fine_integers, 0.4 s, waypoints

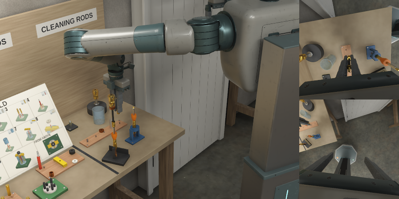R 362 -28 456, 0 0 -100, 0 -100 0, 128. L 520 406 104, 1 0 -100, -92 -40 -1, 12. Base. Camera -1003 885 1032, 81 -34 -48, -40 -92 -2
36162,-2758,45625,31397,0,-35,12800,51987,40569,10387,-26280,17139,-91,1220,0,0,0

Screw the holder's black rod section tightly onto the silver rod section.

36157,-2771,45636,31400,-3,-39,12800,46245,39091,19546,-28784,12714,8,0,-1,-9,-2
